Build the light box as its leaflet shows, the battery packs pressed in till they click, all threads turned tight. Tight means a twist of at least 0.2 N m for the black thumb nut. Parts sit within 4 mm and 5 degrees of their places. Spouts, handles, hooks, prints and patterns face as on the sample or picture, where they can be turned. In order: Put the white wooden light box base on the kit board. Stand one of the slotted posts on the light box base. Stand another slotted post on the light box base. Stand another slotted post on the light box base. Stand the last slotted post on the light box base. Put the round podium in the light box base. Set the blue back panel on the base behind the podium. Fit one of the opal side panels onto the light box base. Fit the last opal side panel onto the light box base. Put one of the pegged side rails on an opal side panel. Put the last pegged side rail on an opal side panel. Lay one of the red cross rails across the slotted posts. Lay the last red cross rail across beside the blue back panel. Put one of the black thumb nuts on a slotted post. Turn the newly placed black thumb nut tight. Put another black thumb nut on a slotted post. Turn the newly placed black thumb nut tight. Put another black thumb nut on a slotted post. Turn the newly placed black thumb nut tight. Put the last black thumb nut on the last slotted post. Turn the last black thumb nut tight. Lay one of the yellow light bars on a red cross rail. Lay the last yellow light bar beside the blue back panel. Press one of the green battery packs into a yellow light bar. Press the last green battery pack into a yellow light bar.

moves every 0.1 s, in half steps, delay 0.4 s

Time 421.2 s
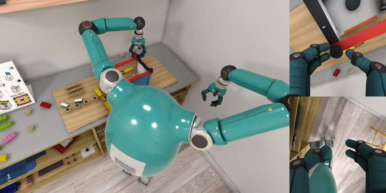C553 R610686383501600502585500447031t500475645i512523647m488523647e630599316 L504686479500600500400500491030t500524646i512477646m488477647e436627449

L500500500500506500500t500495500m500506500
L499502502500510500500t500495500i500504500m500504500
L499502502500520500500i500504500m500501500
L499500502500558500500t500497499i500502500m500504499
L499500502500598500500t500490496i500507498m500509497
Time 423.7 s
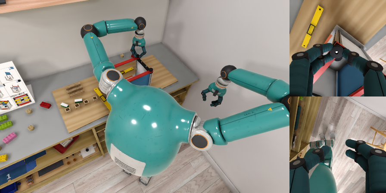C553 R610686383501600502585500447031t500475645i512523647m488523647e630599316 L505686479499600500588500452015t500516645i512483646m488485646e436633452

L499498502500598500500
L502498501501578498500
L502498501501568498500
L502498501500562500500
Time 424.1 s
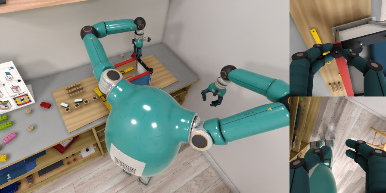C553 R610686383501600502585500447031t500475645i512523647m488523647e630599316 L505686479500600500517500402015t500516645i512482646m488485646e436635452

L502498501500548500500
L502498501500532500500
L500500500500490500500
hold
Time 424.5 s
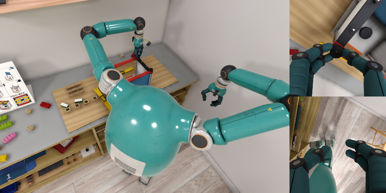C553 R610686383501600502585500447031t500475645i512523647m488523647e630599316 L504686479500600500457500410015t500516645i512482646m488485646e435636452

hold
hold
hold
Lt500491497i500507498m500506498
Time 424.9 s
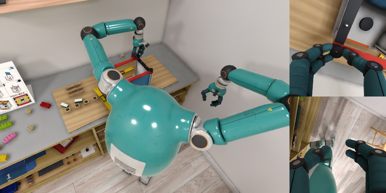C553 R610686383501600502585500447031t500475645i512523647m488523647e630599316 L504686479500600500438500422015t500516645i512482646m488485646e436637452

Lt500499500i500501500m500501500
Lt500501500i500499500m500499500
Lt500502500i500497500m500498500
Lt500503500i500496500m500496500
Lt500505500i500495500m500493500
Lt500505500i500495500m500493500
Li500498500m500495500
Lm500498500
Lt500501500
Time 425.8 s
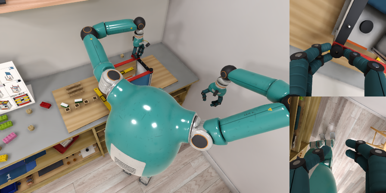C553 R610686383501600502585500447031t500475645i512523647m488523647e630599316 L504686479500600500445500417022t500520645i512479646m488482647e436637452

L501496498500484500500
L502494499500444500500
L502494499500410500500
L502496501500398500500
L502498501500396500500e501488498
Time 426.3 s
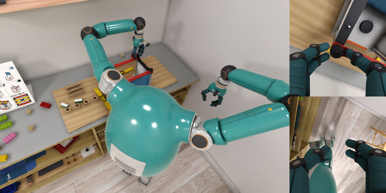C553 R610686383501600502585500447031t500475645i512523647m488523647e630599316 L504686479500600500445500417031t500524645i512476647m488476647e436637452

L502500501500394500500
L502504499500410500500
L500502500500450500500
hold
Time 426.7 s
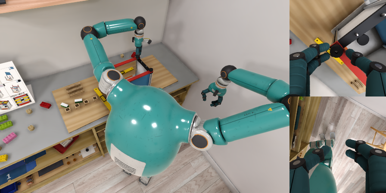C553 R610686383501600502585500447031t500475645i512523647m488523647e630599316 L505685479500600500497500400031t500524645i512476646m488476647e436636452

hold
hold
L501502498t500493500i500506500m500507500
L501504498500502500500m500506500
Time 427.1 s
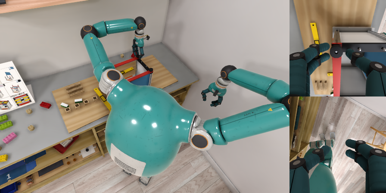C553 R610686383501600502585500447031t500475645i512523647m488523647e631599315 L505686479500600500554500416031t500524645i512476646m488476647e436634452

L500504500500504500500t500491497i500507498m500507498
L500502500500506500500t500498500i500503500m500503500
L500500500500510500500t500497499i500503499m500503499
L500500500500514500500t500484494i500512496m500512496
L500500500500524500500t500473486i500521491m500521491
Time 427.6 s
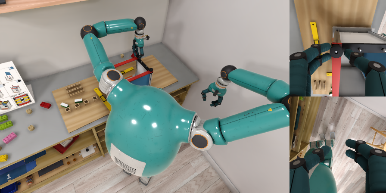C553 R610686383501600502585500447031t500475645i512523647m488523647e631599316 L505686479500600500554500416023t500520645i512480647m488480647e436635452

L500500500500534500500t500469482i500525489m500524489
L500498500500538500500t500470483i500525489
L500498500500540500500m500522490
L500498500500540500500i500526489
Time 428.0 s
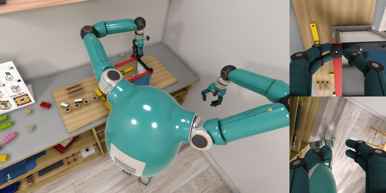C553 R610686383501600502585500447031t500475645i512523647m488523647e631599316 L505686479500600500548500412018t500517645i512481646m488483646e436635452

L502498501501540498500t500472484
L502498501501530498500
L502498501500520500500
L502498501500514500500
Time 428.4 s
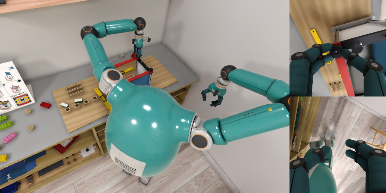C553 R610686383501600502585500447031t500475645i512523647m488523647e631599316 L505686479500600500523500403014t500515644i512482646m488485645e436636452

L502498501500514500500
L502498501500514500500
L502498499500514500500
L502498499500514500500
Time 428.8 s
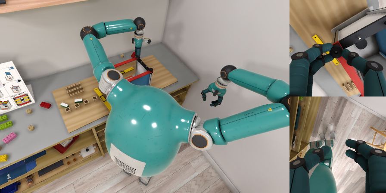C553 R610686383501600502585500447031t500475645i512523647m488523647e631599315 L505686479500600500502500400014t500515644i512482646m488486645e435636452

L502498501500516500500
L502498499500516500500
L502498499500514500500
L502498499498514499500e501494498
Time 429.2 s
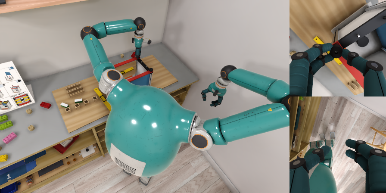C553 R610686383501600502585500447031t500475645i512523647m488523647e631599315 L504686479500600500492500400014t500515644i512482646m488486645e435636452

L500500500500496500500
hold
hold
hold
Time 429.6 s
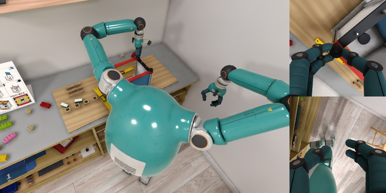C553 R610686383501600502585500447031t500475645i512523647m488523647e631599316 L504686479499600501482500402014t500515644i512482646m488486645e435637452

hold
L500500500500518500500
L500500500500530500500
L500500500500524500500
hold
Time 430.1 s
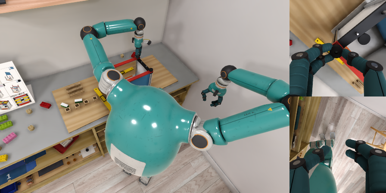C553 R610686383501600502585500447031t500475645i512523647m488523647e630599316 L504686479499600501485501401014t500515644i512482646m488486645e435636452

hold
Li500526487m500519491
hold
L502498499
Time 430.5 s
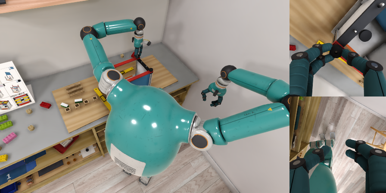C553 R610686383501600502585500447031t500475645i512523647m488523647e630599316 L504686479500600501472501404014t500515644i512482646m488486645e435636452

L502496499
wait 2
L502494499t500484493i500515495m500511496
Lt500498500i500502500m500501500
Lt500501500i500499500m500499500
Lt500502500i500498500m500498500
L502496499t500503499i500497499m500497499
Lt500503499i500497499m500497499
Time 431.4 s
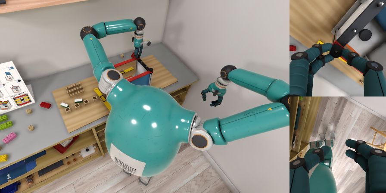C553 R610686383501600502585500447031t500475645i512523647m488523647e630599316 L504686479499600501471500404015t500515644i512481646m488486646e435636452

Lm500497499
Lt500502500i500501500
L500494500t500507501i500496500m500491500
L500478500t500517502i500487501m500480501
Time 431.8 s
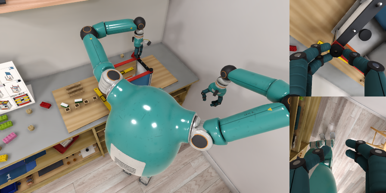C553 R610686383501600502585500447031t500475645i512523647m488523647e630599316 L504686479500600501470501405021t500518644i512478646m488482646e435636452

L499466502t500517502i500486501m500480501
L499466502t500512501i500489501m500488501
L500476500t500506500m500496500
hold
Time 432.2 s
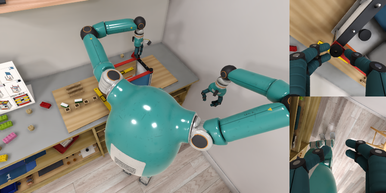C553 R610686383501600502585500447031t500475645i512523647m488523647e630599316 L505685479500600501470501405030t500523644i512476646m488477645e436636452

Lm500501500
hold
hold
hold
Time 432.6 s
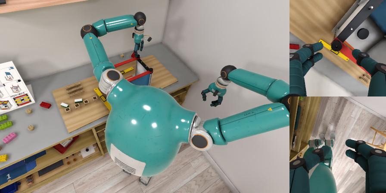C553 R610686383501600502585500447031t500475645i512523647m488523647e630599316 L505678479500600501470501405059t500538646i512463647m488461647e436634452

B500496502
B500490506
B500483510
B501478512
B501473514
B501469517
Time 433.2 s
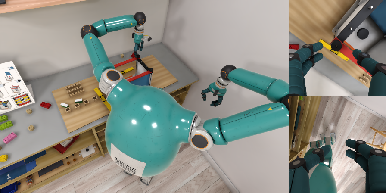C553 R610686383501600502585500447031t500475645i512523647m488523647e631599316 L504679479500600501470500404059t500539646i512463647m488462647e437634451

B501467519
B501465520
B501464520
B501464520
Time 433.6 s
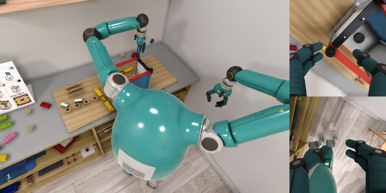C553 R618686382501600502587500450031t500475645i512523647m488523647e640599315 L509678473500600501474501403059t500539646i512463647m488462647e441634444

B501465519
B501468518
B501471516
L497500501 B501475514
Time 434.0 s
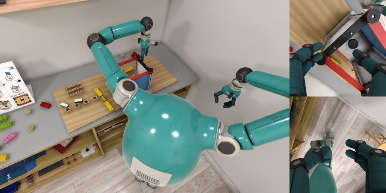C553 R628686381501600502589500455031t500475645i512523647m488523647e655599316 L514678466500600501479501402059t500539646i512463647m488462647e449634433

B501480512
B500486509
B500491505
hold
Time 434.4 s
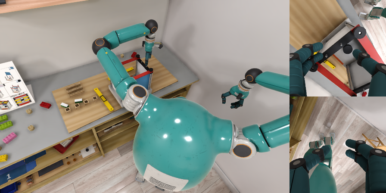C553 R640686380500600502592501460031t500475645i512523647m488523647e669599317 L521678459499600501485501401059t500539646i512463647m488462647e457634422

hold
hold
hold
hold
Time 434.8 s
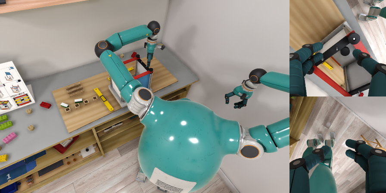C553 R644686380500600503593501463031t500475645i512523647m488523647e676599317 L523678456499600501487501401059t500539646i512463647m488462647e461634417

L498484481500492500500
L490470462500480500500
L469458446501464503500
L444454438500452504500
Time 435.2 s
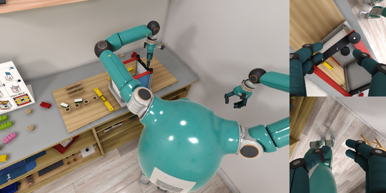C553 R644686381501600502593500462031t500475645i512523647m488523647e676599317 L523678456500600501487501401059t500539646i512463647m488462647e461634418

L420458437499442506500
L404470441499438506500
L393486446499436506500
L390502451500436504500
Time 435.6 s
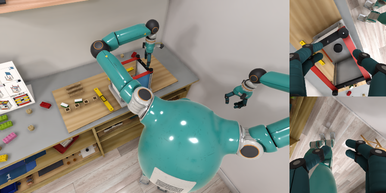C553 R644686381500600502593500462031t500475645i512523647m488523647e676599317 L519672448498600501506501400059t500539646i512463647m488462647e457631414

L389516458502438505500
L388526464503438504500
L390538469504438502500
L394546471504436500500e479494395
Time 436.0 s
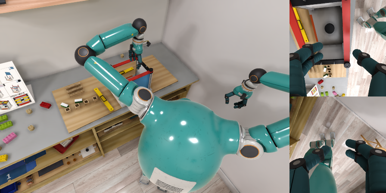C553 R644686381500600502593501462031t500475645i512523647m488523647e676599317 L501667436495600500545502411059t500539646i512463647m488462647e444627396

L398556476503436499500e488498409
L403564480504438497500e497494422
L408574483503438499500e502492438
L413578485505438498500e502492452
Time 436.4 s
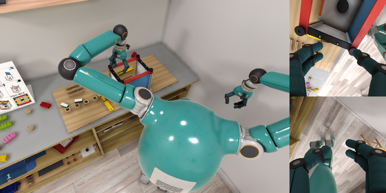C553 R644686380500600502593501462031t500475645i512523647m488523647e676599317 L474673427493600499584505445059t500539646i512463647m488462647e434624371

L421590487505438498500e501494471
L428596488504438497500e502496487
L444606492502438496500e500500509
L462612496502440496500e497506528
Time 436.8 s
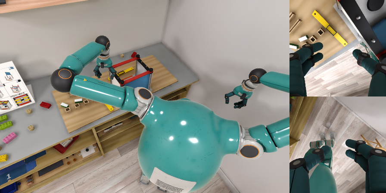C553 R644686380500600502593501462031t500475645i512523647m488523647e676599317 L454688423496600498599504490059t500539646i512463647m488462647e433623354

L487610498504448497500
L510604498503456499500
L531582500500470500500
L541558503500484500500
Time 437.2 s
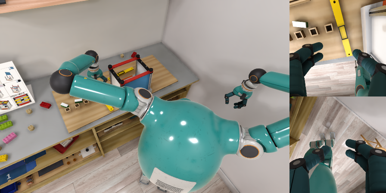C553 R644686380500600502593500462031t500475645i512523647m488523647e676599318 L440710421499600499594501535059t500539646i512463647m488462647e433623352

L537538503
L525522499
L513510500
L504502500
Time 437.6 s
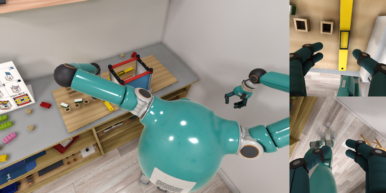C553 R644686381501600502593500462031t500475645i512523647m488523647e676599317 L443730421500600500580500560059t500539646i512463647m488462647e433625362

hold
hold
hold
hold
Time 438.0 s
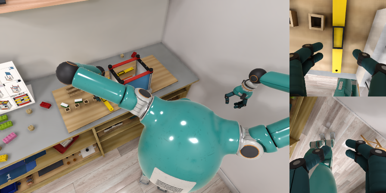C553 R644686380501600503593500462031t500475645i512523647m488523647e676599317 L447734422500600500579500561059t500539646i512463647m488462647e433626367

L497502501500498500500
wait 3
L502516501t500495500i500505500m500505500
L504530502
L504536502t500495500i500505500m500505500
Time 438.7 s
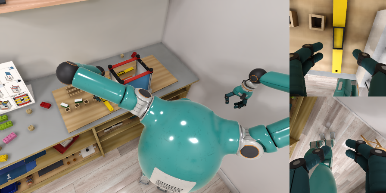C553 R644686381501600502593500462031t500475645i512523647m488523647e676599317 L447734422500600500579500561059t500539646i512463647m488462647e433626367

L501532503t500495500i500506500m500505500
L500528500t500495500m500505500
L500524500t500499500i500501500m500501500
L500514500t500489498i500509498m500508499
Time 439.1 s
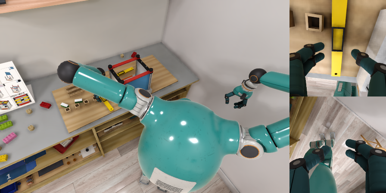C553 R644686380500600502593500462031t500475645i512523647m488523647e676599317 L447738422500600500579500561052t500535646i512466647m488466647e433627370

Lt500498500i500502500m500502500
Lt500490497i500508498m500507498
Lt500503500i500498500m500499500
Lt500497500i500504500m500503500
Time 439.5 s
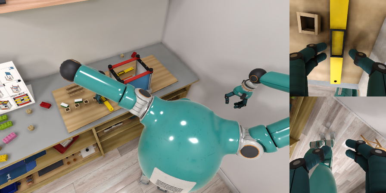C553 R644686380501600502593500462031t500475645i512523647m488523647e676599317 L447744422500600500579500561044t500531646i512470647m488470647e433629375

Lt500493501i500503501m500509501
Lt500494501i500506501m500507501
Lt500494499i500506499m500505499
Lt500484493i500515495m500512495
Lt500473486i500522491m500521491
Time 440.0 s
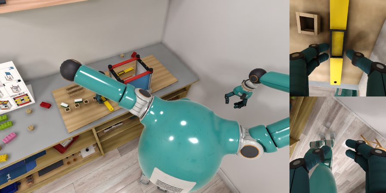C553 R644686380500600503593500462031t500475645i512523647m488523647e676599317 L447744422500600500579500561034t500526645i512475646m488474646e433629375

Lt500472485i500523490m500522491
Lt500472486i500524490m500523491
hold
hold
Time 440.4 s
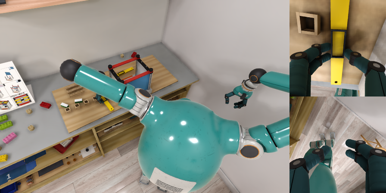C553 R644686380500600503593500462031t500475645i512523647m488523647e676599317 L447744422500600500579500561024t500521645i512479647m488479647e433629375

L500480500
L500454500
L494428499e495480444
L489412499502502501500e497480431
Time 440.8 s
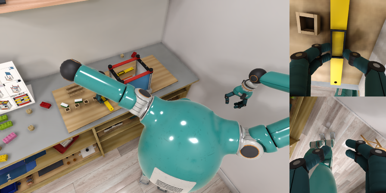C553 R644686380501600502593500462031t500475645i512523647m488523647e676599317 L447744422500600500579500561021t500518644i512480646m488480646e433629375

L487394498500510500500e499480426
L487382498500518500500e502482429
L493376501501526498500e503486437
L500378504500534500500e503494454
